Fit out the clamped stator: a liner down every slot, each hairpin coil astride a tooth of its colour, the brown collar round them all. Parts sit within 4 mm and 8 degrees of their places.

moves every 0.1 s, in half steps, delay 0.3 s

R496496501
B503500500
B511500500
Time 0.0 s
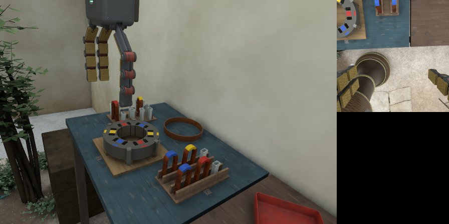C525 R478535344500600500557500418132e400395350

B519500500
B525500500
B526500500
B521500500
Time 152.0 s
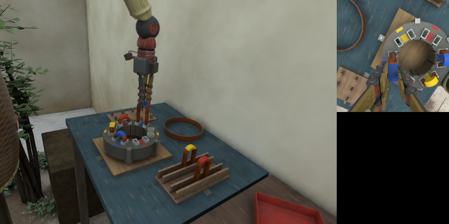C525 R484580442500600500458500409017e430427406

hold
hold
hold
hold
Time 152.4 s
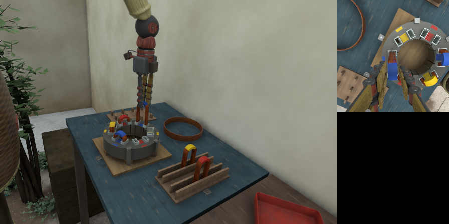C525 R484580442500600500458500409025e430427406

R499486498
R499474496
R499472496
R499480496500500500475
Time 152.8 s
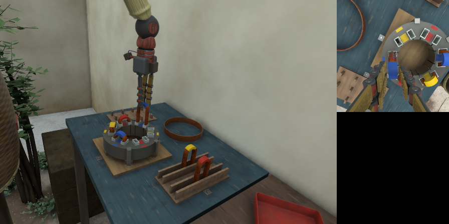C525 R484580442500600500458500409025e430427406

R503488501
R503494503
R503498503
R503498503502500499500
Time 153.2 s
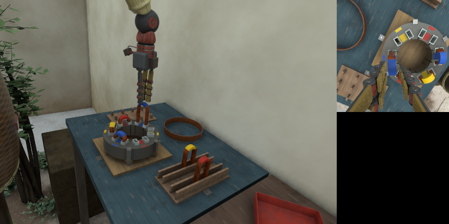C525 R484575442500600500458500409025e428424405

hold
hold
hold
hold
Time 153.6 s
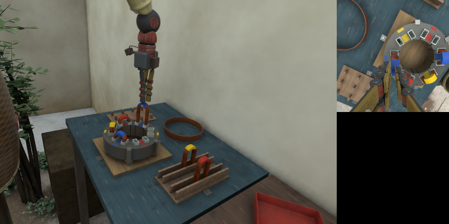C525 R485575443501600500458500409004e428425406

R501502497
R499510498
R499520496
R497526497
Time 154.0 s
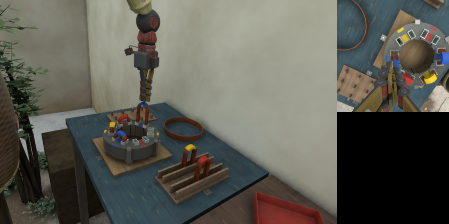C525 R485575443501600500458500409000e428424405

R496530495
R497534497
R499534498
R499534496
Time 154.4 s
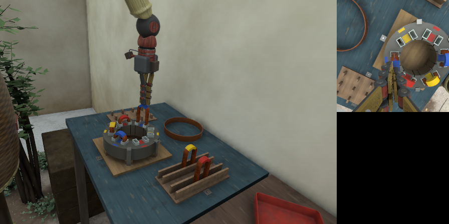C525 R485580443501600500458500409000e430427406

R499534496
R498534494
R498532494
R499528496
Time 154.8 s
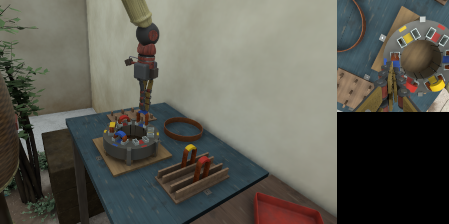C525 R485586444501600500458500409000e432431408

R499524496
R497520497
R497516497
R498520494
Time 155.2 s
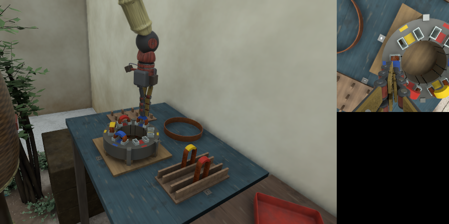C525 R485592444501600500458500409000e434436409

R498522494
hold
hold
R499494496
